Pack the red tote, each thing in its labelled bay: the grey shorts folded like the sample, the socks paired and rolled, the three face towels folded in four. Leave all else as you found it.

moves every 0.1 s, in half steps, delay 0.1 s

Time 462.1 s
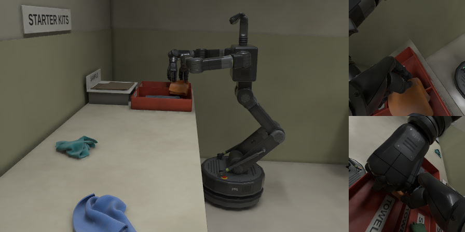C517 R502616873500600500497500400005t517533625i525553626m505552626r488547621l472549610e560568943 L525616872500600499498499400002t513469625i524454624m505449626r487452622l473451609e538570772

R502530539 L502530539e498512537
R502528540 L503528541
R503530541 L504530539
R503528541 L504530539
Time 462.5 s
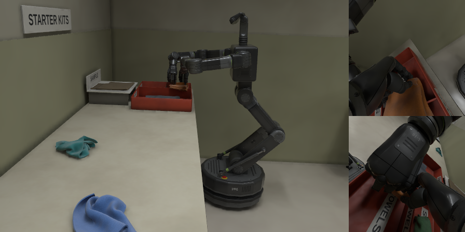C517 R502622880500600500497500400005t518533625i525553626m505552626r488547621l472549610e563570946 L526622880500600499498499400002t513469625i524454624m505449626r487452622l473451609e537573779

R504528539 L504528539
R502526539502500501500 L504526539
R502528539 L504528539
R502528539504500501500 L502528539
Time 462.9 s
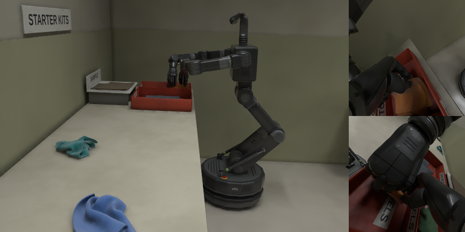C517 R503628888500600500497500400005t518533625i525553626m505552626r488547621l472549610e566573949 L526628888500600499498499400002t513469625i524454624m505449626r487452622l473451609e537576787

R503526537504500499500 L503526537
R502524534506500500500 L503524535
R503522530 L505524531
R502522526504498501500 L502522526
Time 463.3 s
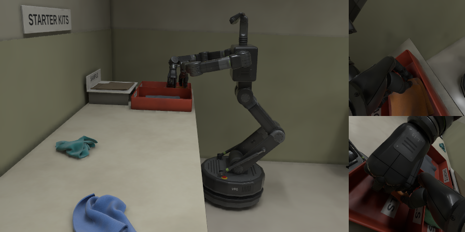C517 R503633896500600503497503400005t518533625i525553626m505552626r488547621l472549610e568575951 L526633895500600499498499400002t513469625i524454624m505449626r487452622l473451609e539579794

R503520524504498501500 L503520522
R502520520504500499500 L502520520
R503518516504500499500 L503518516
R503516511 L503516511
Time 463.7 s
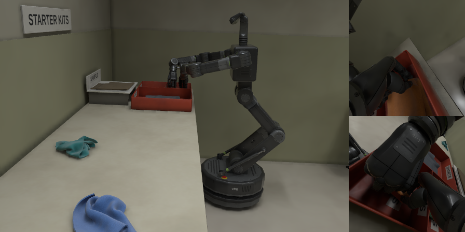C517 R503638900500600505498505400005t517533625i525553626m505552626r488547621l472549610e570577952 L526638900500600499498499400002t513469625i524454624m505449627r487452622l473451609e540582800

R501512509 L501512509e502502513
R500510506502500501500m500493497e498498499 L502512507
R501508504 L503508505
R501504503502500501500 L502504501
